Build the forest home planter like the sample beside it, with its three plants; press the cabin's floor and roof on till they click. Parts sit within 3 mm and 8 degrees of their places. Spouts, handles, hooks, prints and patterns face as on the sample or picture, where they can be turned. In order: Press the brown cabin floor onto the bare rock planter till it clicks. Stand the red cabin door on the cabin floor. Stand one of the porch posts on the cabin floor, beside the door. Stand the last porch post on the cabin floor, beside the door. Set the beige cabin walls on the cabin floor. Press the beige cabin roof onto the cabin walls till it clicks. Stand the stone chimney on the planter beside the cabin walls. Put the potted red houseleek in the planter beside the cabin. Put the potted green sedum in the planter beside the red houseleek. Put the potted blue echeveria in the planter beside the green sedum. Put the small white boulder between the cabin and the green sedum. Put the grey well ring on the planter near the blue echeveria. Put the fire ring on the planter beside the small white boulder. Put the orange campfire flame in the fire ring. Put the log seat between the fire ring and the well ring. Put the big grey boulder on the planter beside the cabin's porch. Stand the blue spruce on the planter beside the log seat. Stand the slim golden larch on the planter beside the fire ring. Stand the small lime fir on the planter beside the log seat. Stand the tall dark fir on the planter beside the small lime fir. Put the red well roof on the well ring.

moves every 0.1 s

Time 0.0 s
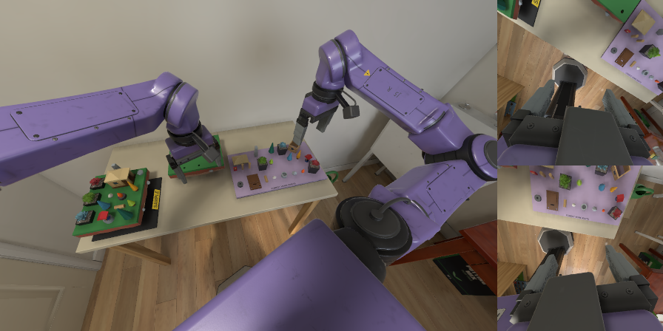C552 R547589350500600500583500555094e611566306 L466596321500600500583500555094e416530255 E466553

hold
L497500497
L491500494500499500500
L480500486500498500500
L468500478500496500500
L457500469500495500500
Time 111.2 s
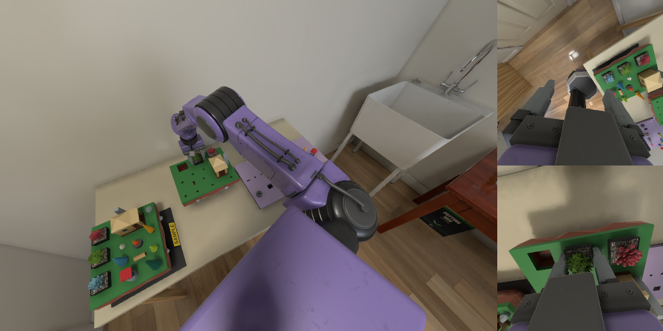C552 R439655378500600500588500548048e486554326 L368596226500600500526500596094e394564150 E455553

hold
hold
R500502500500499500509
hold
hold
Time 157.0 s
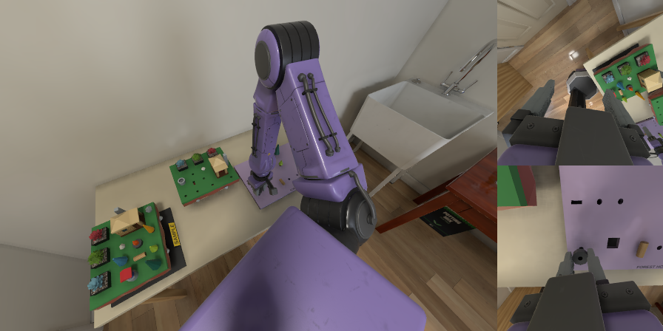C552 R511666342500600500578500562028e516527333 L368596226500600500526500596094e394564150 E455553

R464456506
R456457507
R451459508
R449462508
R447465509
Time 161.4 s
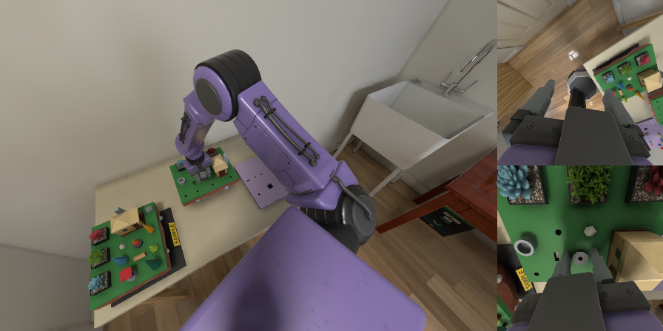C552 R450656353500600500578500562040e491535320 L368596226500600500526500596094e394564150 E455553

hold
hold
R500493500
R500485500
R502469500
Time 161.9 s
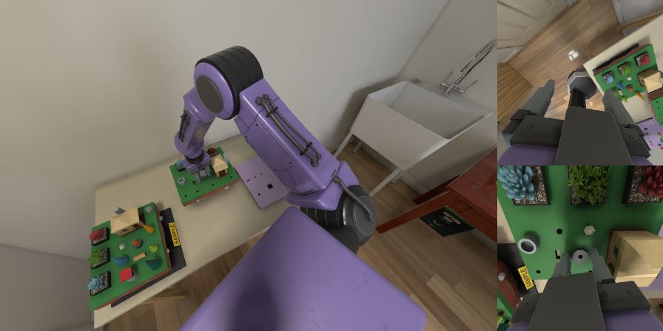C552 R450653353500600500578500562040e492534320 L368596226500600500526500596094e394564150 E455553

R507457501
R519450504
R533453507
R549465511
R558478513
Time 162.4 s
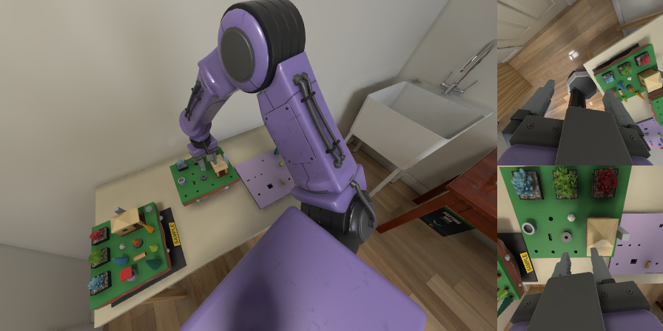C552 R462634355499600501578500562040e504520316 L368596226500600500526500596094e394564150 E455553

R564491514500499499500
R565499515
R565506515
R565509515500499499500
R565512514
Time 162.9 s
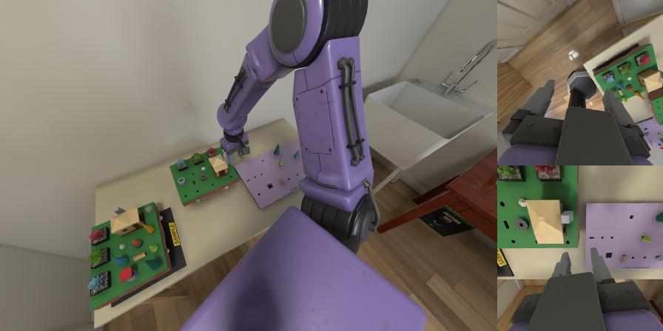C552 R490635361500600500577500563040e520514319 L368596226500600500526500596094e394564150 E455553

R565514514500499499497
R564516514
R563517514500499500496
R563518514
R562519514
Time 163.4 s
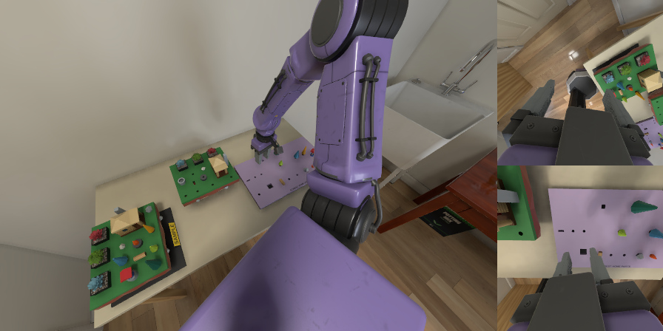C552 R517642367499600500576501565036e536516326 L368596226500600500526500596094e394564150 E455553

R562520514500499499500
R562521514500499499496
R562521514e538517513
R562521514e539519511
R562522515501499499500e539521510
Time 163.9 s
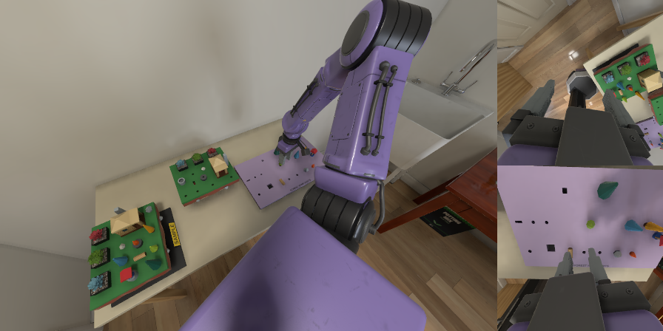C552 R544651373499600500576501565032e552522332 L368596226500600500526500596094e394564150 E455553

R562522514501499499497e536523508
R561523514e529523509
R561522514e523524509
R559521514500499499500e519524510
R556520513e516524509
